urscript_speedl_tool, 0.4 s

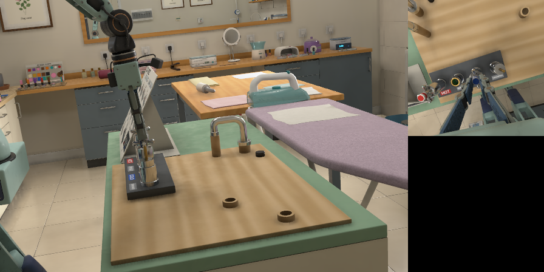R -195 280 1252, 9 100 1, 13 0 -99, 19. Base. Camera 436, -2 24 97, 99 10 0

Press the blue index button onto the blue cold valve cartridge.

speedl(in_tool([0.000, 0.000, 0.000, 0.00, 0.00, 0.00]), a=5)
rq_move(191)
set_base([0.000, 0.000, 0.000])
